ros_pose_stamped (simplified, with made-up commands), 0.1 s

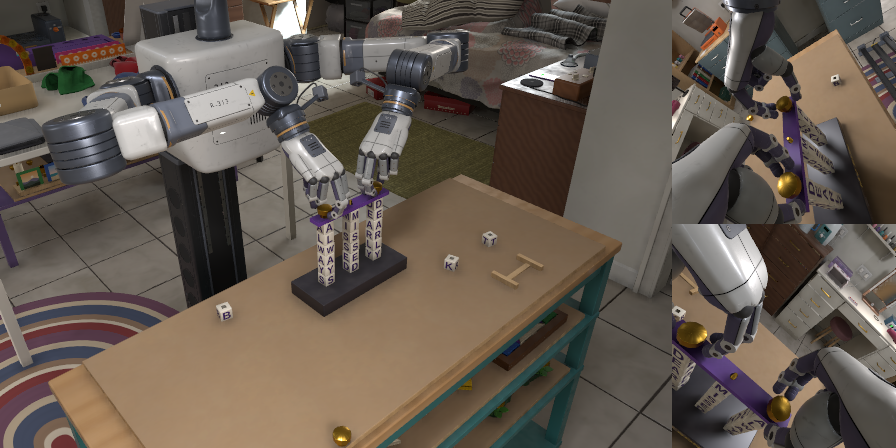R 477 -66 1013, -1 -1 -100, 99 11 -1, 32, tips 15 23 124, 25 70 126, 6 70 125, -10 41 59, -22 40 53. L 478 62 1014, 0 1 -100, -30 95 1, 33, tips 16 -23 124, 24 -71 126, 6 -70 126, -10 -41 60, -22 -39 54. Base. Camera 1189 -668 1564, -63 56 -53, 67 74 -1
right_pose: {position: {x: 0.4767, y: -0.0663, z: 1.0134}, orientation: {x: -0.665, y: -0.746, z: 0.006, w: 0.000}}
right_gripper: {position: 0.0320}
right_thumb: {thumb_x: 0.0149, thumb_y: 0.0230, thumb_z: 0.1244}
right_index: {index_x: 0.0247, index_y: 0.0696, index_z: 0.1257}
right_middle: {middle_x: 0.0062, middle_y: 0.0705, middle_z: 0.1250}
right_ring: {ring_x: -0.0096, ring_y: 0.0406, ring_z: 0.0592}
right_little: {little_x: -0.0218, little_y: 0.0403, little_z: 0.0535}
left_pose: {position: {x: 0.4778, y: 0.0617, z: 1.0136}, orientation: {x: -0.153, y: 0.988, z: 0.005, w: 0.001}}
left_gripper: {position: 0.0331}
left_thumb: {thumb_x: 0.0158, thumb_y: -0.0225, thumb_z: 0.1244}
left_index: {index_x: 0.0238, index_y: -0.0708, index_z: 0.1258}
left_middle: {middle_x: 0.0057, middle_y: -0.0705, middle_z: 0.1257}
left_ring: {ring_x: -0.0096, ring_y: -0.0405, ring_z: 0.0596}
left_little: {little_x: -0.0218, little_y: -0.0390, little_z: 0.0541}
base: {forward: 0.0000, left: 0.0000, turn_left: 0.000}

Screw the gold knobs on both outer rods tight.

right_pose: {position: {x: 0.4769, y: -0.0662, z: 1.0134}, orientation: {x: -0.488, y: -0.873, z: 0.002, w: -0.001}}
right_gripper: {position: 0.0337}
right_thumb: {thumb_x: 0.0146, thumb_y: 0.0226, thumb_z: 0.1244}
right_index: {index_x: 0.0237, index_y: 0.0712, index_z: 0.1256}
right_middle: {middle_x: 0.0062, middle_y: 0.0712, middle_z: 0.1249}
right_ring: {ring_x: -0.0096, ring_y: 0.0396, ring_z: 0.0632}
right_little: {little_x: -0.0208, little_y: 0.0383, little_z: 0.0565}
left_pose: {position: {x: 0.4784, y: 0.0609, z: 1.0136}, orientation: {x: -0.364, y: 0.932, z: 0.002, w: -0.003}}
left_gripper: {position: 0.0338}
left_thumb: {thumb_x: 0.0151, thumb_y: -0.0225, thumb_z: 0.1243}
left_index: {index_x: 0.0237, index_y: -0.0711, index_z: 0.1257}
left_middle: {middle_x: 0.0057, middle_y: -0.0712, middle_z: 0.1256}
left_ring: {ring_x: -0.0096, ring_y: -0.0405, ring_z: 0.0616}
left_little: {little_x: -0.0207, little_y: -0.0380, little_z: 0.0571}
base: {forward: -0.0001, left: -0.0002, turn_left: 0.000}
